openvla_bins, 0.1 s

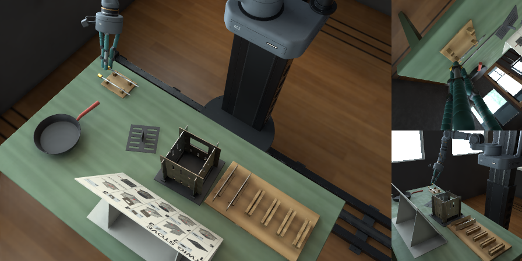R -357 -260 1433, -17 89 43, 87 34 -35, 16. Base. Camera 1960, 3 -49 -87

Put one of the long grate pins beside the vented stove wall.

133 144 119 130 128 127 0 128 128 128
